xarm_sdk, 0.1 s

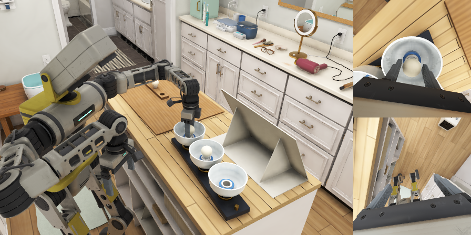R 360 -161 211, 0 0 -100, 0 -100 0, 110. L 413 285 116, 0 0 -100, -9 100 0, 53. Base. Camera 789 -708 881, -34 76 -55, 92 40 0
right.set_servo_cartesian([360.1, -161.0, 210.7, -180.0, 0.0, 0.0])
right.set_gripper_position(850)
left.set_servo_cartesian([413.4, 285.2, 116.5, 179.9, 0.1, -174.6])
left.set_gripper_position(407)
base.move(0.0, 0.0, 0.0)

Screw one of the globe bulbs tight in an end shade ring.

right.set_servo_cartesian([360.1, -161.0, 210.8, -180.0, 0.0, 0.0])
left.set_servo_cartesian([413.4, 285.1, 116.3, 179.9, 0.1, -147.1])
